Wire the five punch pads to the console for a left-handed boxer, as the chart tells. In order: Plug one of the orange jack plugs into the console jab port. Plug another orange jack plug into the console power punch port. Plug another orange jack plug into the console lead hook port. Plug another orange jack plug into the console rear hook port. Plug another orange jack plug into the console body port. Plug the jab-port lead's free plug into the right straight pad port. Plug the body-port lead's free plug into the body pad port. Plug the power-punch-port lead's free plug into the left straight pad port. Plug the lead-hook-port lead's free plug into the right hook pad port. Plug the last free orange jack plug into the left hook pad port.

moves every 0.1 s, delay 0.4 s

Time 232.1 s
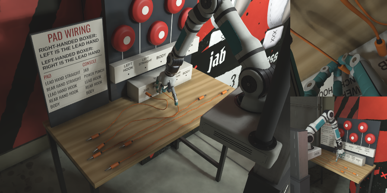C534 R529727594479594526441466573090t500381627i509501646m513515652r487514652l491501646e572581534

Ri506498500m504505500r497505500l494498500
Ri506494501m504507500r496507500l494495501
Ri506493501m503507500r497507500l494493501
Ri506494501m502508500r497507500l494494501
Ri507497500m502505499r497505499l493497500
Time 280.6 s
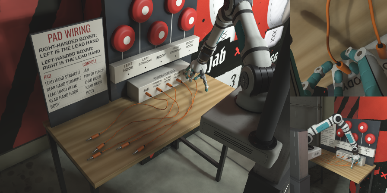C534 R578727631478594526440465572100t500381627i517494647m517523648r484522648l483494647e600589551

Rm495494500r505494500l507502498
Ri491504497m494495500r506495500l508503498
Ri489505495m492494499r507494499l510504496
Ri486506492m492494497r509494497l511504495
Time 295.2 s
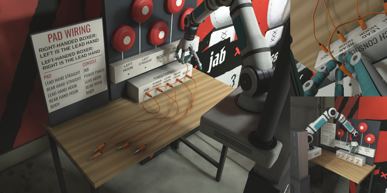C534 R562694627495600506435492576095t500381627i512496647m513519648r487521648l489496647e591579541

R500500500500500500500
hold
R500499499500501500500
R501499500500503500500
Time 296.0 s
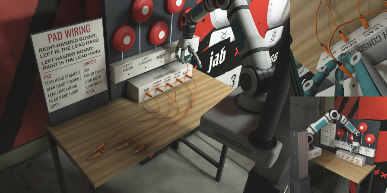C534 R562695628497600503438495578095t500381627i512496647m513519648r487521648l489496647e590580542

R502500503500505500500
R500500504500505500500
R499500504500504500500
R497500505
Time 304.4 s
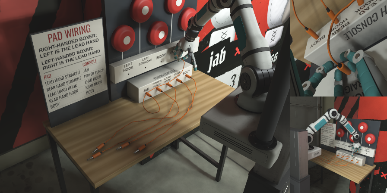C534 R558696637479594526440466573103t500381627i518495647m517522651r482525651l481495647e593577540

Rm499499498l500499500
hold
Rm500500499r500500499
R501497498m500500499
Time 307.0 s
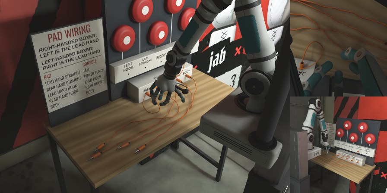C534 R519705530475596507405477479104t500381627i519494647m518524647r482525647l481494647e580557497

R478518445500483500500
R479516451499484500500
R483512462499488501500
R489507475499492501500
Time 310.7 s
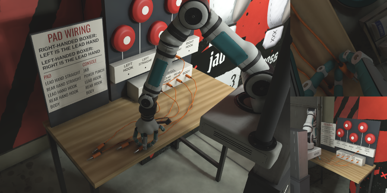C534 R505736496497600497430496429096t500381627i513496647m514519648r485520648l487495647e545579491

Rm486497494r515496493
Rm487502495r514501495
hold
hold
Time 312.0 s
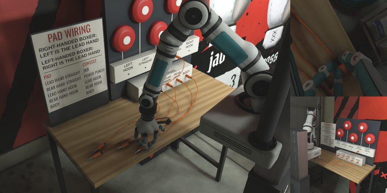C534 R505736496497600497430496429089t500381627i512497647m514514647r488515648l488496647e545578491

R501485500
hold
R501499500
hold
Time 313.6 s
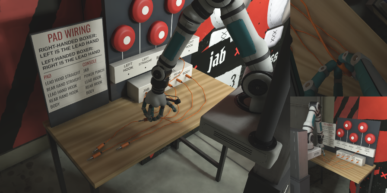C534 R515711524484599503406486468089t500381627i512497647m514514647r488515648l488496647e572561499

R521481557501527505500
R521484558501526504500
R521487559500526504500
R521489559500526503500
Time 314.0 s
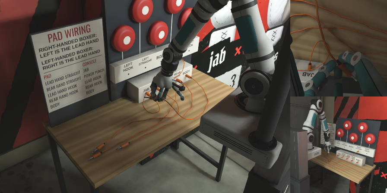C534 R523700549478597511403477507089t500381627i512497647m514514647r488515648l488496647e583557503

R521492559499526502500
R519494557497524500500
R516497553494521498500
R510500544490516494500
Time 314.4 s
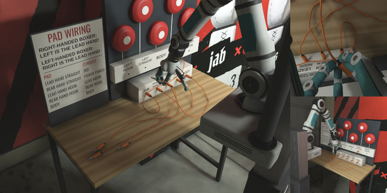C534 R532693578478595520418471548089t500381627i512497647m514514647r488515648l488496647e587558510

R506503533487510491500
R503504522489506492500
R502503514492503494500
R502501506496501497500
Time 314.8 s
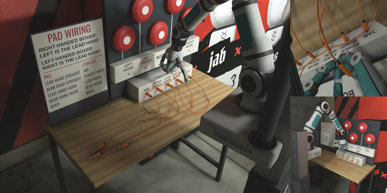C534 R539692601488598516436480574089t500381627i512497647m514514647r488515648l488496647e585566523

hold
R500499499
hold
R500499500500500500500
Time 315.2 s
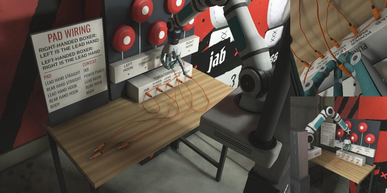C534 R540694608498600503440496580089t500381627i512497647m514514647r488515648l488496647e581573532

hold
R502499502
R503500507
R503500510499500500500
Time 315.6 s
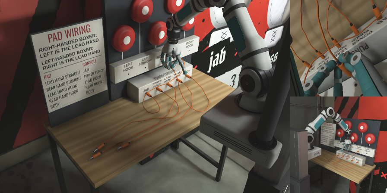C534 R540694608498600504440496580089t500381627i512497647m514514647r488515648l488496647e581574532

R501500510
R498499509
R497499507
R497499504503500502500
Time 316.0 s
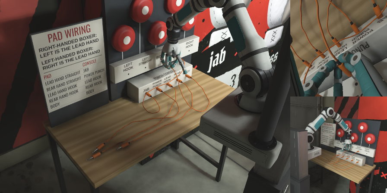C534 R540694611498600503440496580089t500381627i512497647m514514647r488515648l488496647e581575534

R498500502508500506500
R499501502511500508500
R498501503512500509500
R497501504512500509500
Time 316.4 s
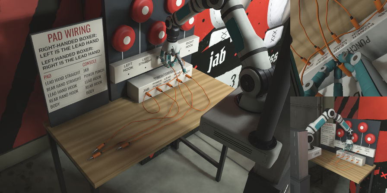C534 R539694614497600503440496580089t500381627i512497647m514514647r488515648l488496647e580577535

R496500505511500508500
R497500504508500506500
R500500500
R503500497
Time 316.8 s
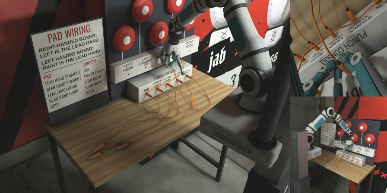C534 R538695616484597520442474577087t500381627i512496647m513512646r487513647l488496647e583572531

hold
hold
R501499499
hold
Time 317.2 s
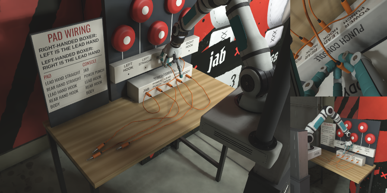C534 R537696617479594527443466575088t500381627i512496647m513513646r488514647l488496647e584571530

hold
hold
hold
R501499498
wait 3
Ri507497500m504506499r496506499l493497500
hold
Ri507497500m504506499r496506499l493497500
Rm505507499r494508500l496499500
Rm503506501r497505501
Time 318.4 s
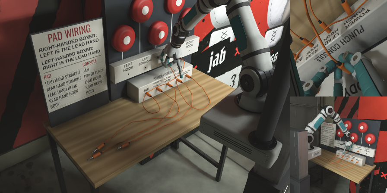C534 R537696616479594527443466575091t500381627i513496647m513515646r487516647l487496647e584571530

Rm501504501r499503500
hold
Rm499500501
hold
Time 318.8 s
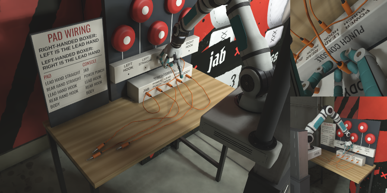C534 R537696616479594527443466575102t500381627i519494647m518522645r482523647l481494647e585571530

hold
Ri493503500m495494501r505494501l507502500
hold
Ri493503500m495494501r504494501l507502500
Ri492502499m496494500r504494500l507502499
Ri492502498m496494500r504494500l508503498
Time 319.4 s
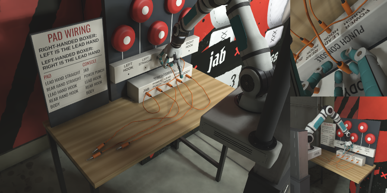C534 R537696616479594527443466575103t500381627i519494647m518524647r483524647l481494647e585571530

Rm495494500r505494500
Ri495502498m495494500r505494500l507503498
Ri492503496m494495500r506495500l510504496
Ri488504494m491493498r507494499l511504495
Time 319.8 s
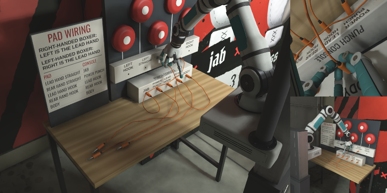C534 R537696617479594527443466575094t500381627i510497647m514518649r486518649l489496647e584570530

Ri487504493m491494497r508494498l514505492
hold
hold
R500501501500498500500i496502497l504502496
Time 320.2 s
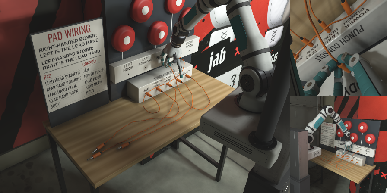C534 R537695616479594527443466575092t500381627i509497647m514517652r487516651l491497648e585570530

R498501502500497500500i494502495
R496500505499498499500i493503495r508496497l505503496
R495500507i490505493m492497497r508498498l509506494
R493500509500499500500i487509491m493499498r509501498l513509491
R492500511i488512491m493501499r508503499l513512491
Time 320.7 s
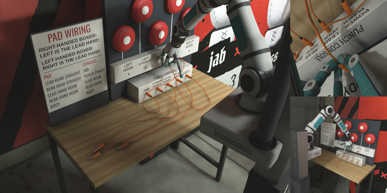C534 R537695617478594527442465573089t500381627i509496647m513515651r487514651l490496648e585571530

R490500513
R488500514
R489500514i490511493l510511493
R491501512
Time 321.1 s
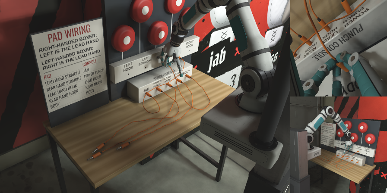C534 R536695618479595525440467573086t500381627i509493647m513511650r487510650l490493647e584572531

R494501508
R497502504
R500503501
R501503499
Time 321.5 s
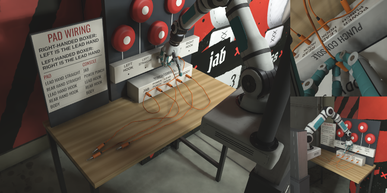C534 R535695619480595524440468573085t500381627i509490647m513510649r487510650l491490647e583573532

R500502500
hold
hold
Ri506499500m504506500r496506500l494499500
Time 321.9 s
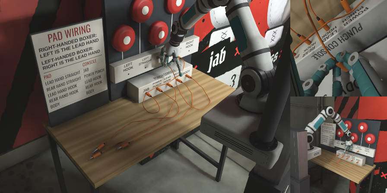C534 R536695618479594526440467573088t500381627i509494647m513513650r487513651l490494647e584572531

Ri507498501m504507500r496507500l493498501
Ri507498501r497507500l493498501
Ri508499500m503507500r497507500l492499500
Ri506499500m502503500r498503500l492499500
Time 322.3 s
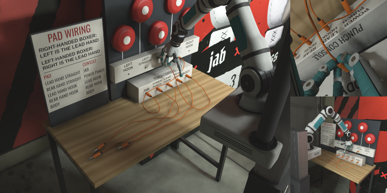C534 R536695618479594526440466573090t500381627i510495647m513515651r486515651l490495647e584571531

Ri504500499m502503498r498503498l497500499
Ri501500500m502503499r499503499
Rm501503499r499504499
Rm500502498r500502498
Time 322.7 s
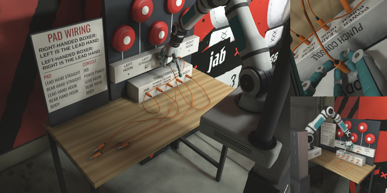C534 R535696618479594526440466573101t500381627i518494647m517522651r482522651l481493647e584572531

hold
Rr501499498
Rm500500499
Rr500500499
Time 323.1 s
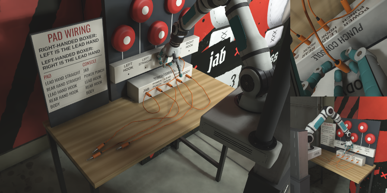C534 R536695618478594526440466573104t500381627i519494647m518525647r482525647l480493647e584572531

R503500497
R504501495
hold
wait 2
R501499499i493503500m496494501r505494501l507503500
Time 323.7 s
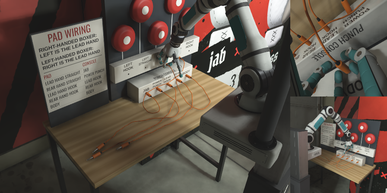C534 R536696617478594526440466573104t500381627i519494647m518525647r482525647l480493647e584571531

hold
Ri493503500m496494501r505494501l507502500
Ri492502499m495494500r504494500l507502499
Ri492502498m495494500r504494500l508502498
Rm495494500r505494500l507502498
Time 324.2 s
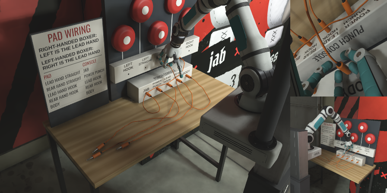C534 R536696617478594526440466573099t500381627i515495647m516521648r484522648l484495647e584571531

Ri494502497m495494500l507502498
Ri491503496m494494499r507495500l509503497
Ri488504494m492494498r509494498l510504496
Ri487505493r509495498l512504494
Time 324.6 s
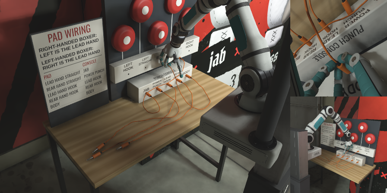C534 R536696617478594526440466573093t500381627i509497647m513517650r485518650l489496647e584571531

Ri485505491l515505491
hold
R500500500
R498499503
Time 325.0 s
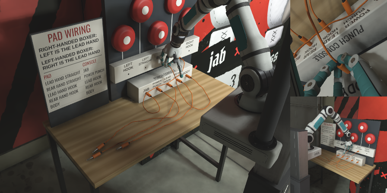C534 R537696617478594526441466573091t500381627i508498647m513515651r486517652l491497648e584571530

R496497506i496501497l504501496
R494497508i496502496
R492497510i495504496m492498498r508499498l505505496
R491497511i493509494m493502499r508502499l510510493
R491497512i490515491m493500498r509501498l511516491
R492498510i489516491m492500498r509500498
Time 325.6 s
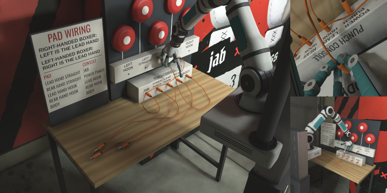C534 R536695618479594526440467573089t500381627i509494648m513513651r486514651l490494648e584572531

R496498506
R498498502
R501499499
R503499496i490511492m492497497r510497497
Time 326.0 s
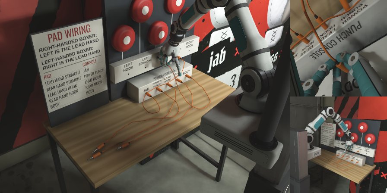C534 R534695620479595525440467573088t500381627i509494646m513511650r486513651l491494647e583574533

R504498495i492507494m491495496r510495496l510508493
R503497497i493503496r511494496l509503495
R502497498i493501497m491495496l509500496
hold
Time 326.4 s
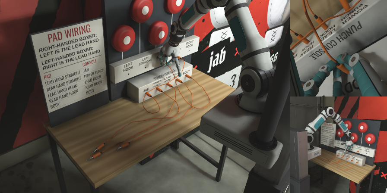C534 R535696619479594526440467573090t500381627i508499646m513514651r486515652l490498647e583572532

hold
Ri507496501m504507500r496507500l493497501
Rr497507500l493496501
Ri506495501m503507500r497507500l494495501
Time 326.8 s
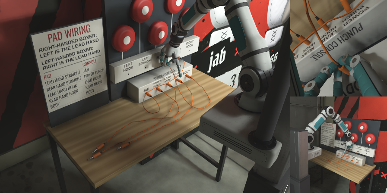C534 R535696619479594526440466573090t500381627i509501646m513514651r486516652l490500647e584572531

Ri507497500m503507499r497507499l493496500
Ri507498500m502504499r498503499l494498500
Ri505498500m503504499r498503499l496499500
Rm501502498r499502498l498499500
Ri500499500m501502498r499502498l500499500
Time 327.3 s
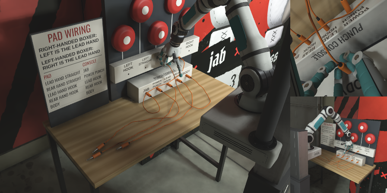C534 R536695618478594526440466573100t500381627i515496647m516521651r483523652l484496647e584572531

Ri500499500m500500498
Rr501499498
Rm500500499r501499498
Rr501499498
R501497499
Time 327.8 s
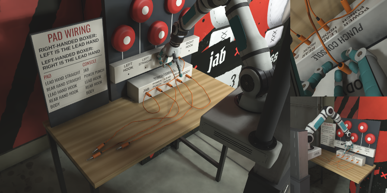C534 R536695618478594526440466573104t500381627i520494647m518524647r482525648l481494647e584572531

R503489495
R503481489500498500500
R494482473501492499500
R482490457501487498500
R474497448501483498500
R471501446501480498500
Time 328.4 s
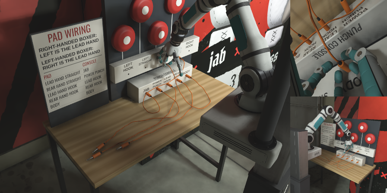C534 R536690615478594526438466571104t500381627i520494647m518524647r482525647l481494647e585569528

R470503445501480498500
R470504444501480498500
R470504444501480498500
R470505445501480498500
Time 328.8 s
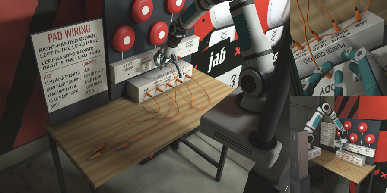C534 R526689595475594522423467554104t500381627i520494647m518524647r482525647l481494647e584563517

R469507446502480499500
R468509447502480499500
R468511447501480499500
R468513448501480500500
